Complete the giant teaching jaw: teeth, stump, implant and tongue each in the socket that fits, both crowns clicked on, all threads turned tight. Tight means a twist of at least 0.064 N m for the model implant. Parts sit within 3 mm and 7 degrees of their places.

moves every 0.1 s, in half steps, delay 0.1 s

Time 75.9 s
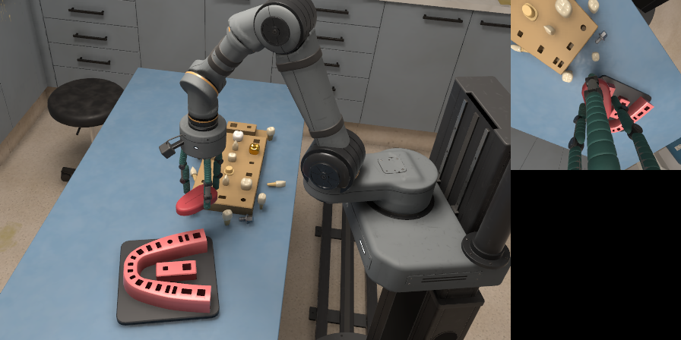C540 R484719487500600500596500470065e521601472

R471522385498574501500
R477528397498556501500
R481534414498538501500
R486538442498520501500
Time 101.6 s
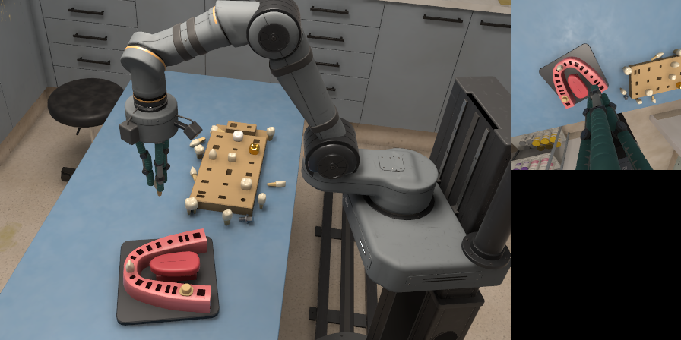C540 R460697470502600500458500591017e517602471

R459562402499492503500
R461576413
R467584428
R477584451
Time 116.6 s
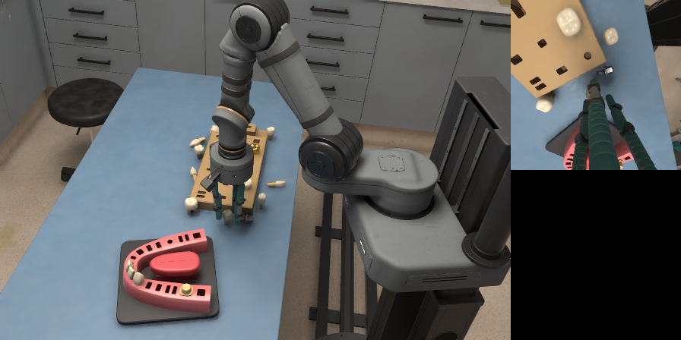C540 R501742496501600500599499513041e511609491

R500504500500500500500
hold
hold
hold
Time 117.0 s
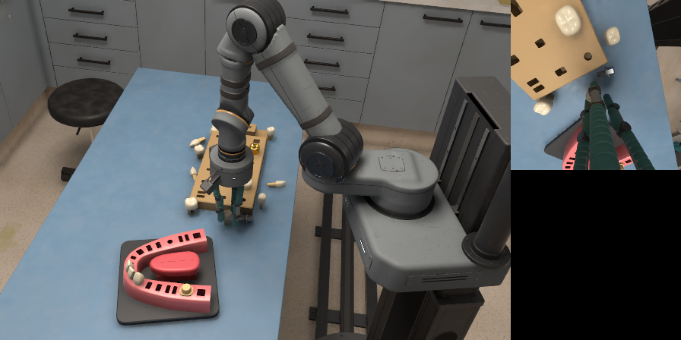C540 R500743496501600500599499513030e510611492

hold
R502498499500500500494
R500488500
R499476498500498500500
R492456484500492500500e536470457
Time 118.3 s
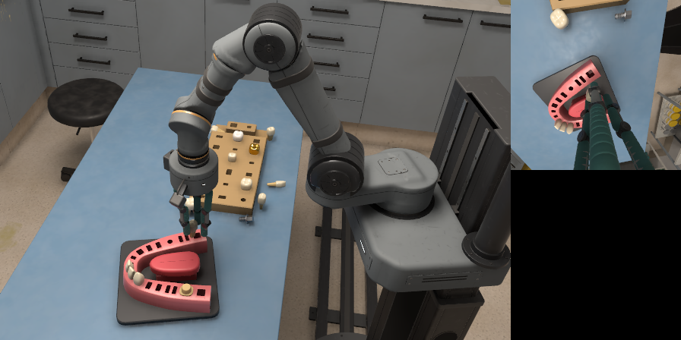C540 R480725465502600500588498547029e516603463

R432496398498470501500
R439504408499472503500
R448512422498476504500
R461520442497478502500
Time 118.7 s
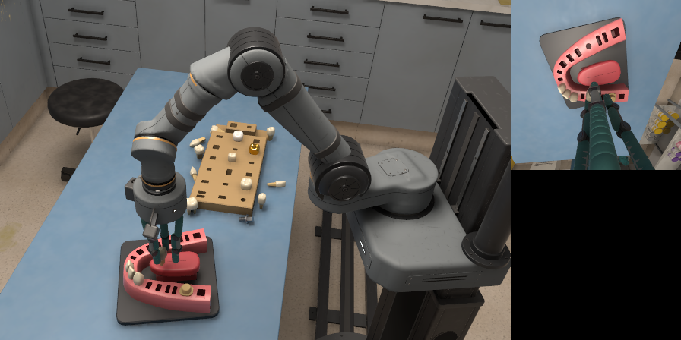C540 R467725445501600501576498564030e509608451

R475524462498480501500
R486518483
hold
R500500500498500501500
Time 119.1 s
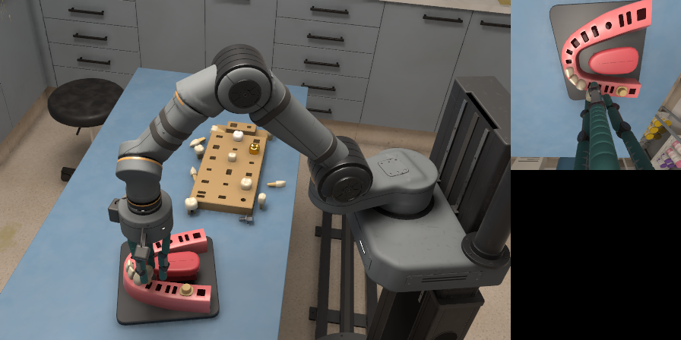C540 R462729437501600500569499572030e504613445

hold
hold
R498506501500498500500
R498512501
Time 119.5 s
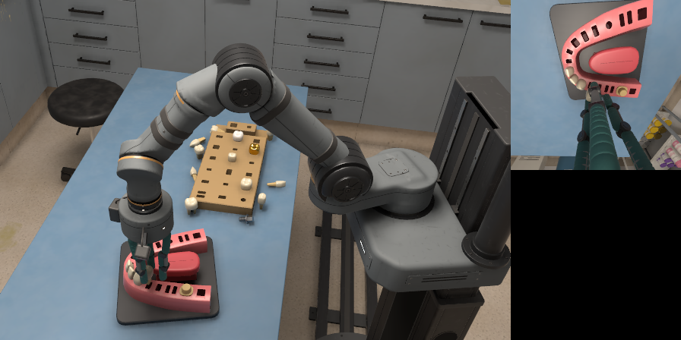C540 R462729437501600500569500573030e504613446

R498516501
R498518501
R500522500
R500526500
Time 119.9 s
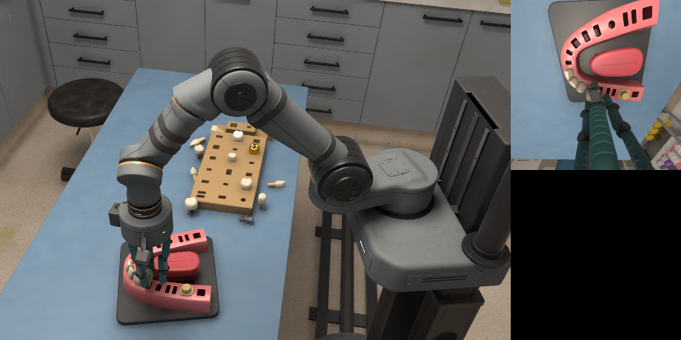C540 R462732438501600500568500573030e502615445

R500524500
R500516500
hold
hold
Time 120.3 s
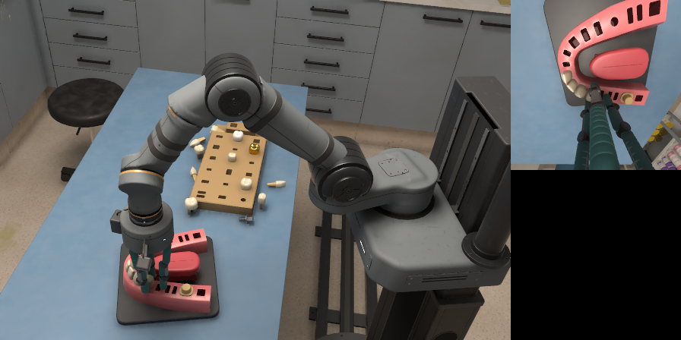C540 R462737437501600500568500573029e500618445

R498500501
hold
R498500501502500499510
R498500501502500499507
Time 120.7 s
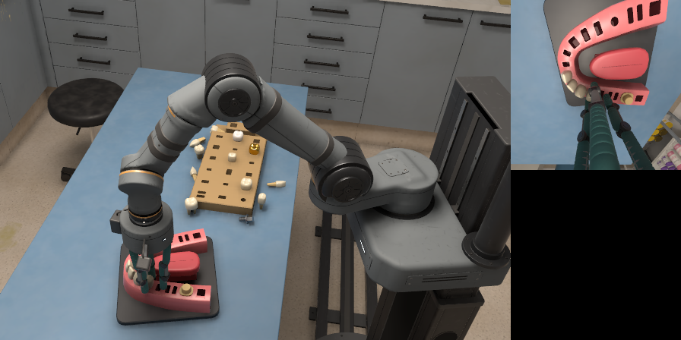C540 R462737437501600500568500573029e500618445

hold
hold
R502498499
R502490499
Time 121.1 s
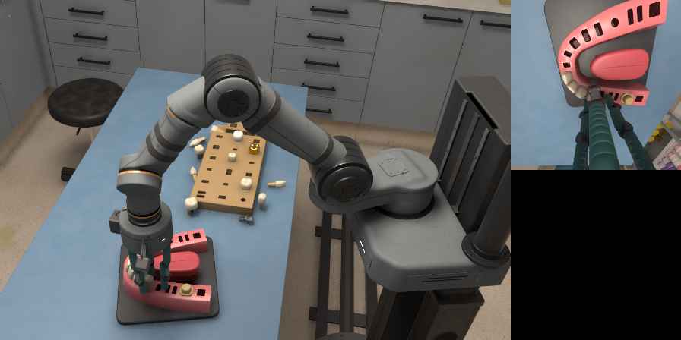C540 R462737438501600500568499573037e500618445

R500480500
R500472500
R502468503500500500505
R517462522499498498500
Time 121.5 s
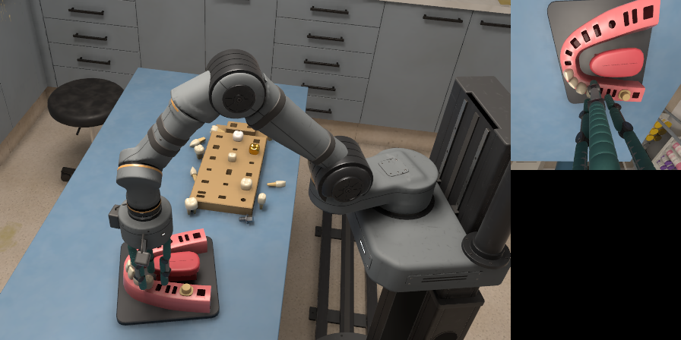C540 R462732438501600500568499573037e502616445

R535458546
R554464574499500496500
R569476589498500494500
R574488597500498493500
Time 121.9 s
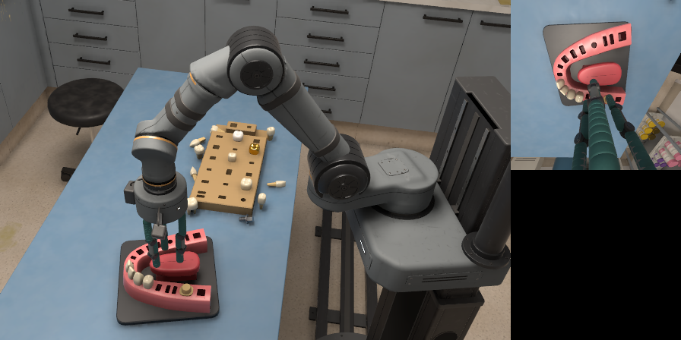C540 R471724449503600500568499574042e509608451

R575494599500498493500
R577498598
R577500598500500493500
R575504599
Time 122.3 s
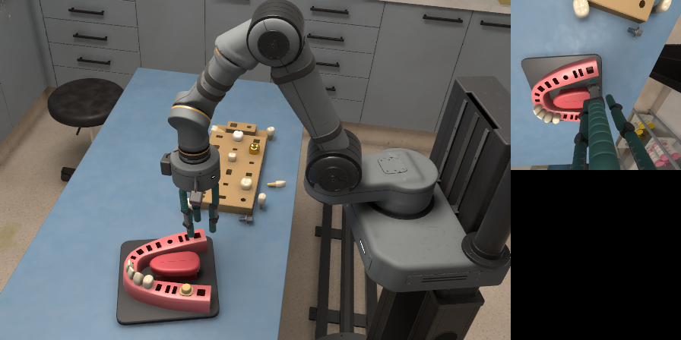C540 R487723470505600499567497574042e518602465

R574510597500498493500
R577514598500498493500
R576516596
R576520596501498494500
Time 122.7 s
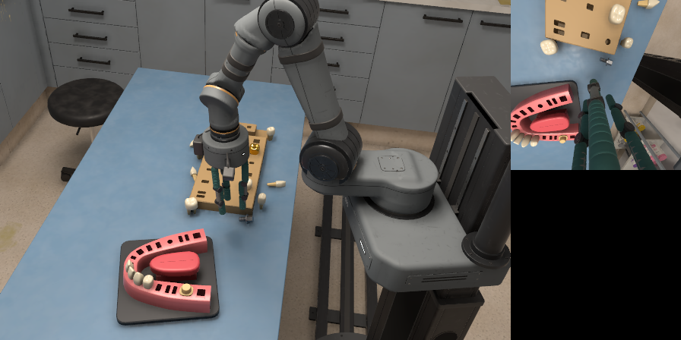C540 R503725491509600498566496575042e523600479

R574526593500498493500
R564532582e500520565
R555536569501500494500e497526553
R539538544e492530542
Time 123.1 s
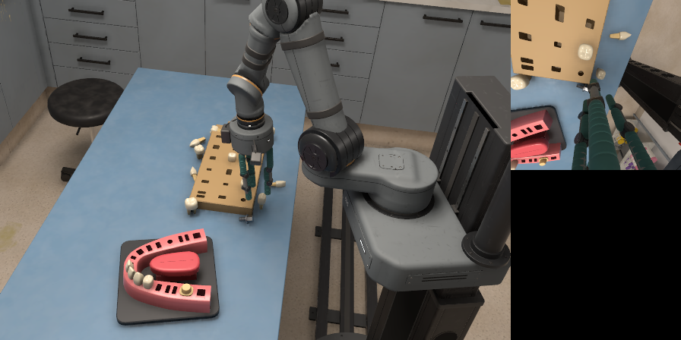C540 R517731510512599496565495576042e526602495

R525538527502498496500e488530529
R512524514e492518513
Re495506503
hold
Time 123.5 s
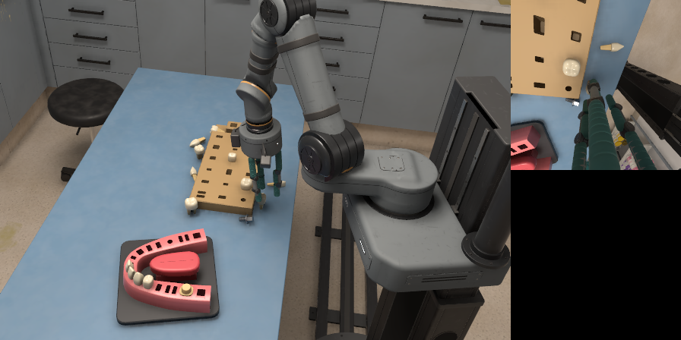C540 R522737514514599496565494576042e524607502

hold
R501520502502502499500
R503538501e483534514
R502534499e488528508
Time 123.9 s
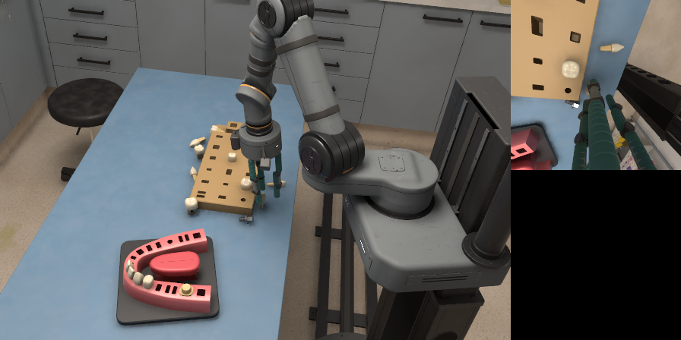C540 R523740515514599497565493576042e523608503

R502516499500500500485
hold
hold
hold
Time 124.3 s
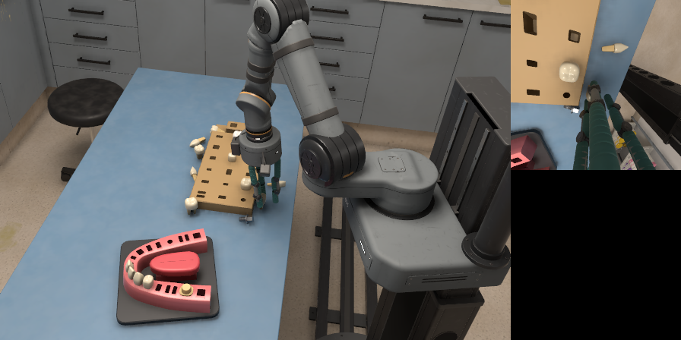C540 R523743514514599497565493576031e522612505

R499500498500500500494
hold
R500498500
R501488502
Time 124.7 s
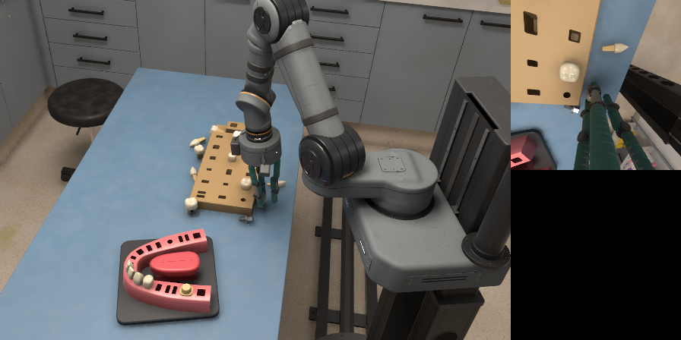C540 R523743514514599497565493576029e522612505

R500474500
R494454492e524468453
R486436478e529462428
R469428453
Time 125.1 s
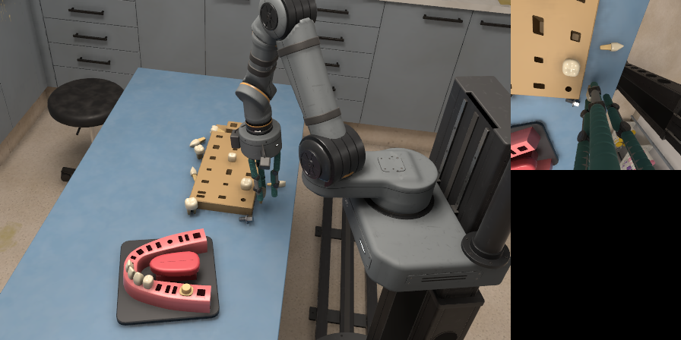C540 R522736514514599497565493576029e525608500

R454430434
R442442421
R440454413
R437466410
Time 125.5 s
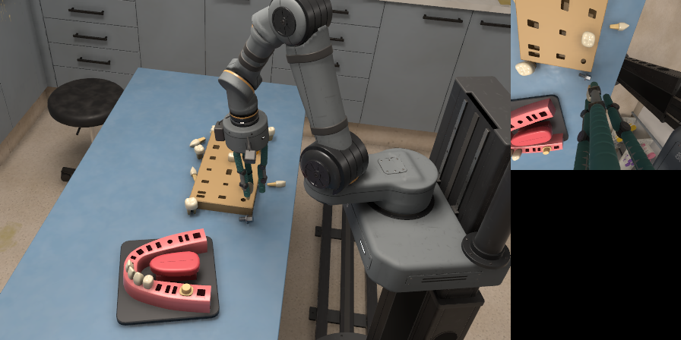C540 R512721499515599498565492576029e529601481

R434474407
R432480406498500501500
R432484406
R432490406
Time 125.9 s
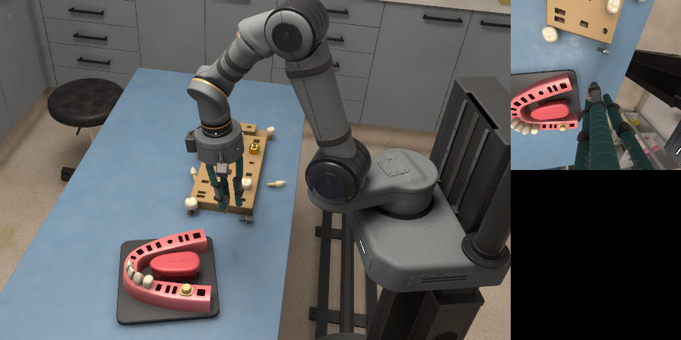C540 R498716479515599498565492576029e526600467

R430496405
R430502405
R430508405
R431516407
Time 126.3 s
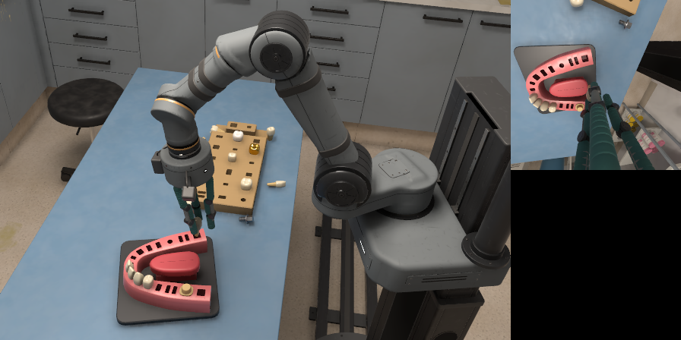C540 R484715459515599498565491576029e519603456

R433524410498498504500
R440534420
R452542436
R468546459
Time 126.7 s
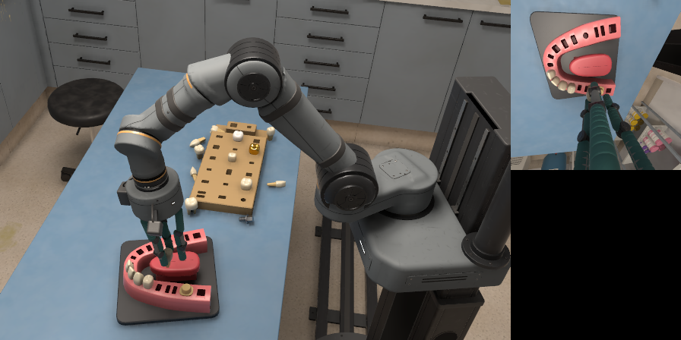C540 R471721441515599498564492576029e509611447

R483542478
R492526491
hold
hold
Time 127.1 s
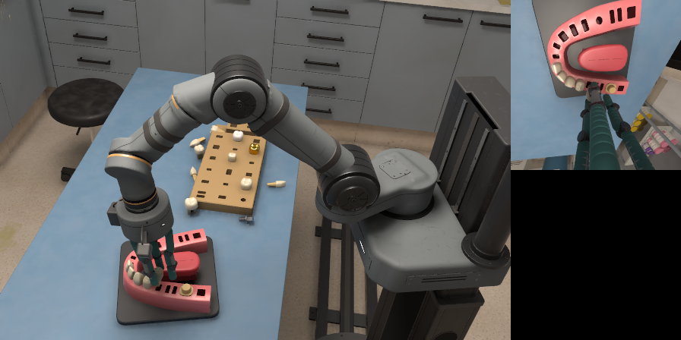C540 R467728436514599497564493576029e503617443

hold
R501508502502500496500
R498516501504500495500
R498518501
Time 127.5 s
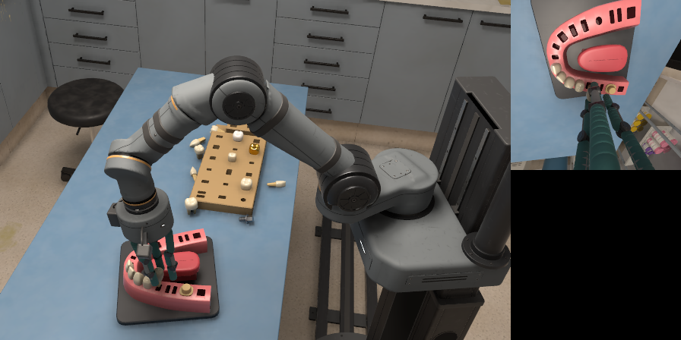C540 R468729437515599498564491576029e502618443

R500518500
R500522500
R500526500
R497524499
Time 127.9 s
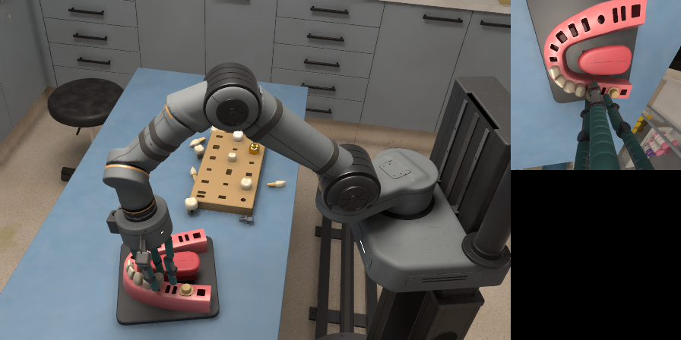C540 R467734437516599499564490576029e500621442

R500516500
hold
hold
hold
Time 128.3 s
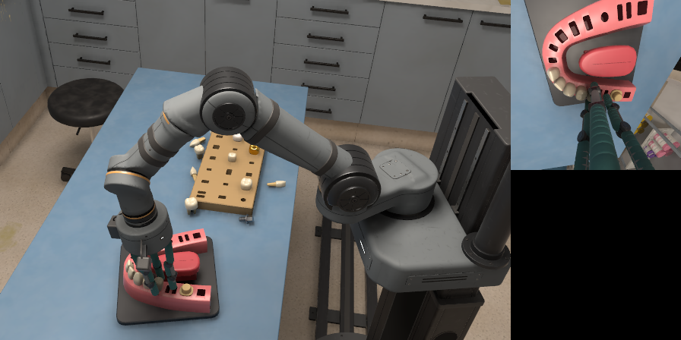C540 R467736436515599499564491576029e499622442

hold
R500502500500500500510
R500502500500500500507
hold
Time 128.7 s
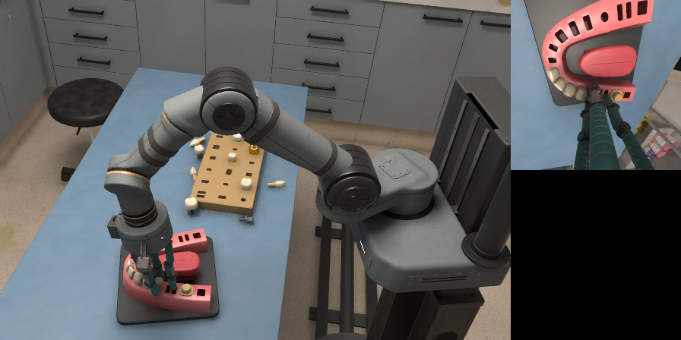C540 R467736436516599499564491576031e499622442

R500500500
R500494500
R498484501
R496476501
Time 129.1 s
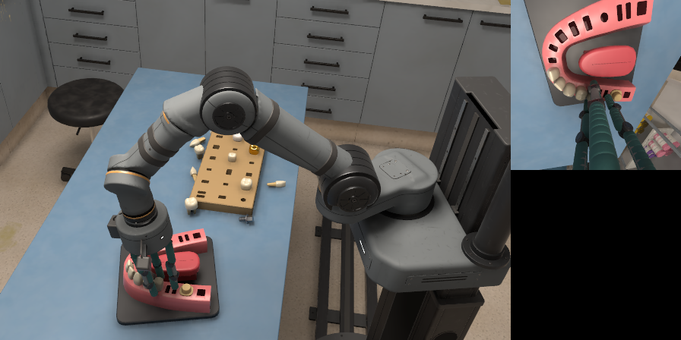C540 R467736437516599499564491576037e499622442

R494470502
R501460512502506499512
R513450534503514501500
R528450563502528503500
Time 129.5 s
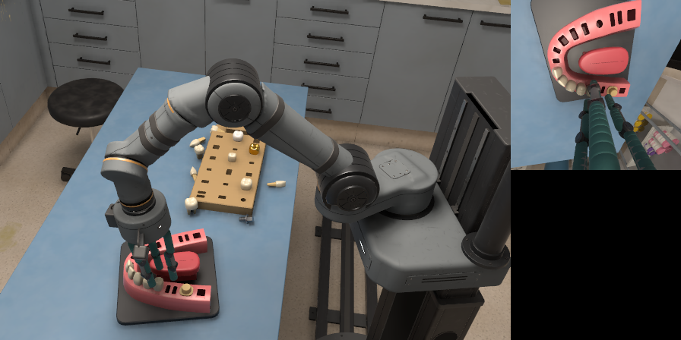C540 R467728438516599499566490574041e501619443

R544460591502544503500
R552472607502554503500
R556482614501556502500
R556488614501556502500
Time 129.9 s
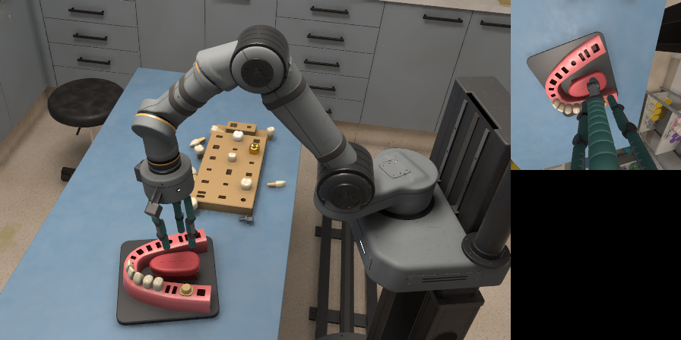C540 R476720458511599496587492548049e511609454

R556494614501554502500
R558498613500554500500
R556502614500556500500
R556506614500556500500
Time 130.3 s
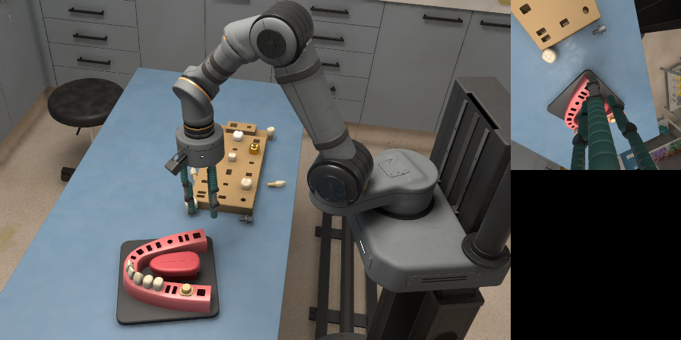C540 R488719483507599491599494509049e520604468

R555512612500554500500
R558518613499554498500
R557524611499554498500
R553530604499554498500
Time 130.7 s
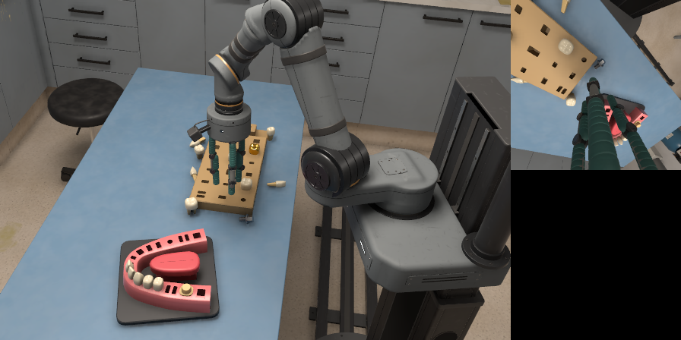C540 R500722506502599488595494469049e525604484

R545536590497548499500e513528578
R533542564497536499500
R520546537500518500500
R509536518502506499500
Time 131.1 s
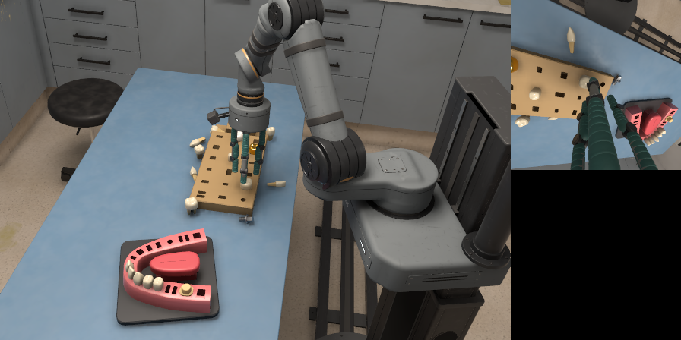C540 R509730524498599485580492441049e528609502

hold
hold
hold
hold
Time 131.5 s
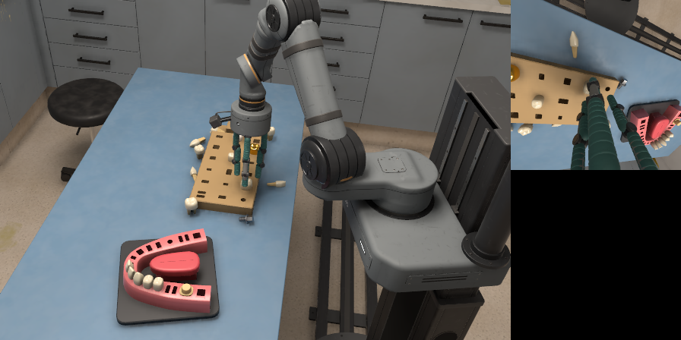C540 R510733525499599485580492440049e528612506

R498522497
R497538495503500501500
R498534494
R499516498501500502485
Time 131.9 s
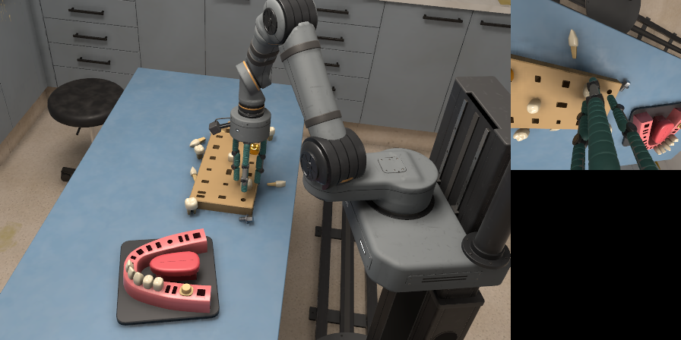C540 R509739524499599486580493440049e526614507

hold
R500500500500500500500
hold
hold
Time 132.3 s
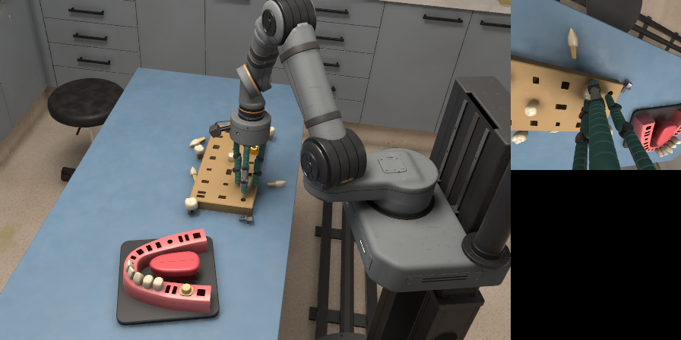C540 R509740524498599487580493440036e526615507

R500500500500500500496
hold
hold
R502496499
R502474499
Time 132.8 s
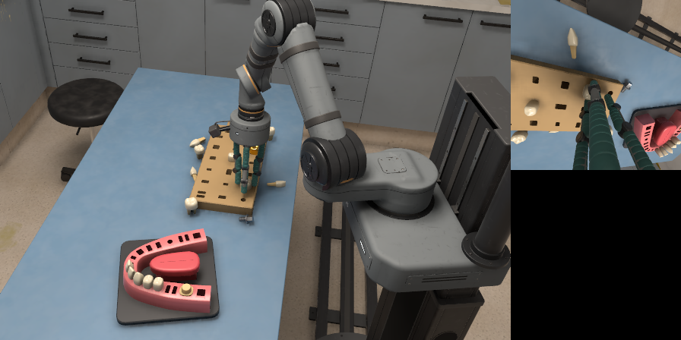C540 R509740524498599487580493440035e526615507

R499452496500496500500
R492444477502480499500
R482448452502462499500
R468456423503452501500
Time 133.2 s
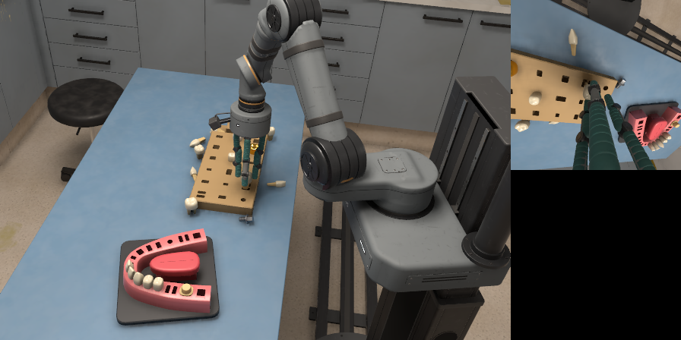C540 R509731522499599487583494445035e528610502

R461466401503448501500
R459476391502448499500
R456482390502450499500
R457488392500452500500
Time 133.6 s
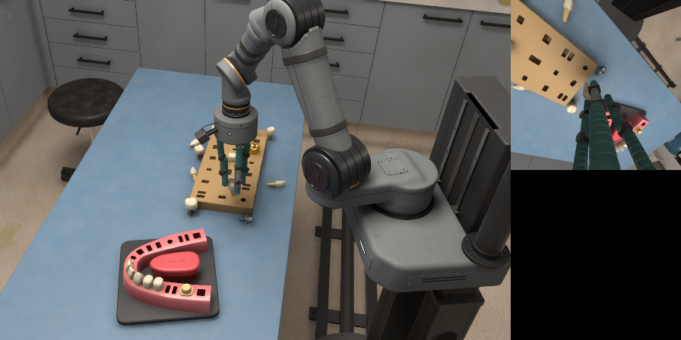C540 R501724503503599490598495478035e526604483

R456490390500452500500
R457492389500452500500
R456494390499454498500
R455498388497454499500
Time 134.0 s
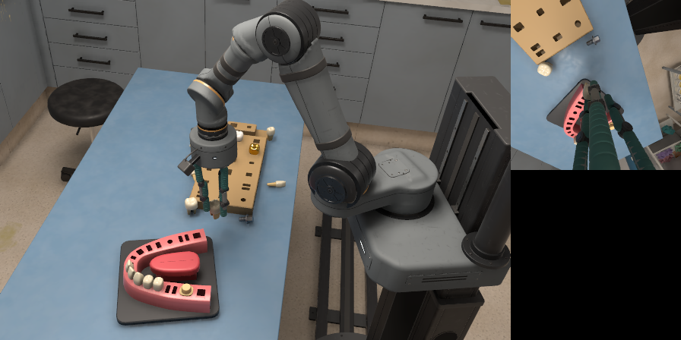C540 R492721480507600493599494514035e523603467

R454500391497452499500
R456504390497452499500
R457508392497450499500
R461512401496452498500
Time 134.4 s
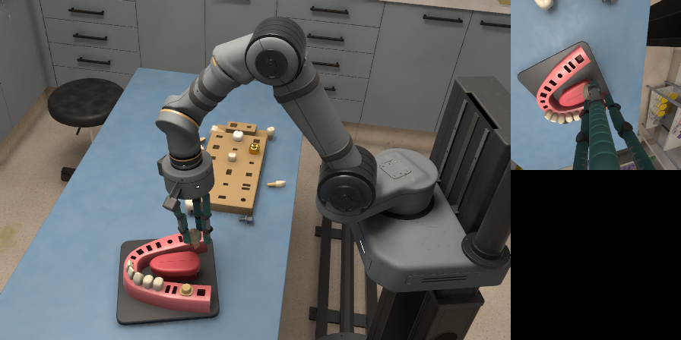C540 R483721456511599496587492548035e517606453

R466516417496456498500
R475520440494460499500
R483522463496468501500
R490514485497482499500
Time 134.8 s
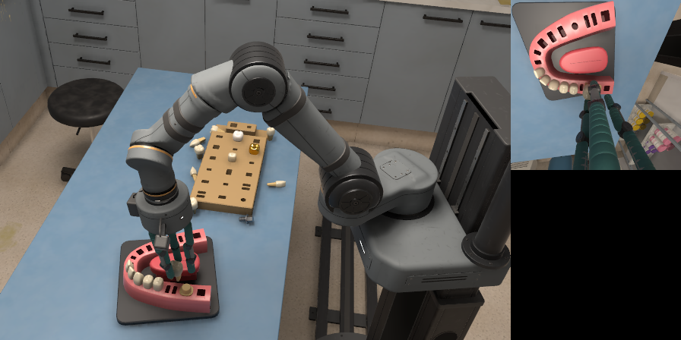C540 R476725438514599499566492575035e510612443

hold
hold
hold
hold
